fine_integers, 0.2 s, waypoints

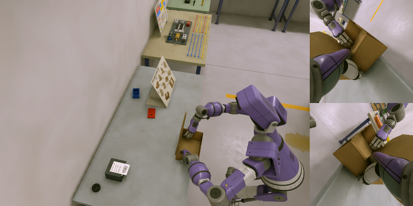R 529 -62 807, 38 1 -93, -16 99 -5, 23, tips 15 40 124, 21 79 125, 4 78 125, -13 75 122. L 492 176 800, 40 11 -91, -17 98 4, 7, tips 12 -44 124, 21 -67 124, 4 -65 124, -12 -65 121. Base. Camera 327 1020 2202, 30 -64 -71, -90 -44 2
52935,-6209,80718,-2288,27464,-275,2319,1515,4017,12363,2104,7916,12536,432,7756,12537,-1258,7486,12196,49218,17556,80007,-2205,27093,1086,693,1226,-4417,12372,2054,-6697,12424,416,-6525,12416,-1248,-6471,12132,0,0,0

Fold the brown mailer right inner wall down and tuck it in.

52958,-6117,80823,-2036,27478,645,0,2012,7249,10518,2005,5778,12085,432,6467,12134,-1258,6987,12091,49101,17744,79620,-2221,27156,1185,0,1314,-4941,12200,2074,-6638,12434,427,-6332,12384,-1231,-6288,12089,-6,3,0
